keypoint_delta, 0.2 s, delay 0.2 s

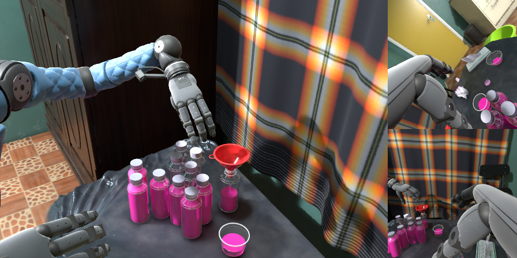R -189 401 350, 9 66 75, 91 -36 21, 96, tips 17 -13 122, 29 106 123, 6 107 125, -18 107 121. L -5 503 791, 27 94 -23, -24 29 92, 96, tips 17 13 122, 29 -106 123, 6 -107 125, -18 -107 121. Camera 791, 0 53 85, 100 0 0

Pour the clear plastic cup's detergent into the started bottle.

R500500500 L503502503493503490500496495
